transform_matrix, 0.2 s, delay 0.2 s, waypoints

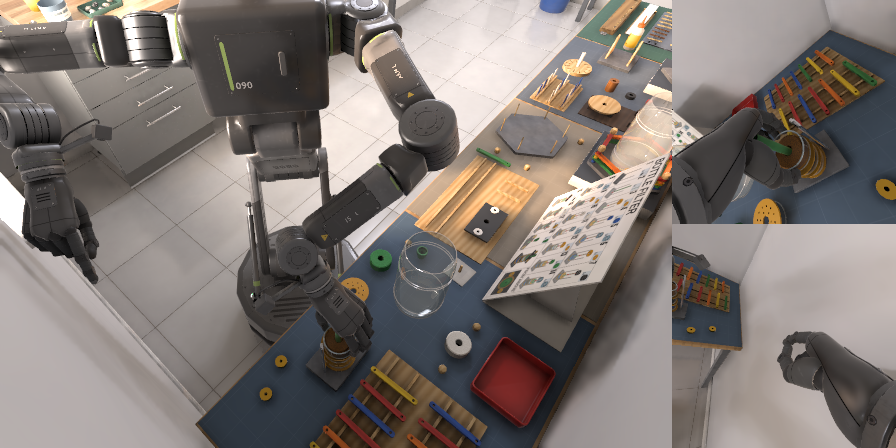R 439 -303 312, 17 4 -98, 96 21 17, 0, tips 32 78 95, 29 110 122, 6 40 64, -10 37 59, -22 37 54. L 549 114 111, 0 1 -100, -70 -71 -1, 58, tips 15 -11 125, 21 -85 125, 4 -84 125, -13 -80 122, -28 -82 109. Base. Camera 865 92 893, -61 4 -79, 9 100 -2
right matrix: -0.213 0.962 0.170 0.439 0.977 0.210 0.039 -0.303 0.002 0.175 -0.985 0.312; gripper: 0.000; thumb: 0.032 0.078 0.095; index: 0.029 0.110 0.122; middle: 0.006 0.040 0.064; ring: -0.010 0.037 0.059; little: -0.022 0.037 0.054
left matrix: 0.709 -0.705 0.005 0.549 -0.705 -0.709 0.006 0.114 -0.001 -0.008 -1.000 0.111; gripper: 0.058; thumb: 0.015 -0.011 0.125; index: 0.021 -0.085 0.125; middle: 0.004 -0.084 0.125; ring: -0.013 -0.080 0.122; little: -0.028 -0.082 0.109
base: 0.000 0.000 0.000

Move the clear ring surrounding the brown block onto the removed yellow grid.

right matrix: -0.212 0.962 0.170 0.438 0.977 0.208 0.041 -0.303 0.004 0.175 -0.985 0.312; thumb: 0.032 0.078 0.094; index: 0.029 0.110 0.121; middle: 0.005 0.040 0.065; ring: -0.010 0.038 0.059; little: -0.022 0.038 0.055
left matrix: 0.715 -0.700 -0.001 0.549 -0.700 -0.715 0.001 0.114 -0.001 -0.001 -1.000 0.182; gripper: 0.043; thumb: 0.016 -0.021 0.124; index: 0.021 -0.077 0.125; middle: 0.004 -0.079 0.125; ring: -0.013 -0.078 0.122; little: -0.028 -0.079 0.109
base: 0.001 0.000 0.001
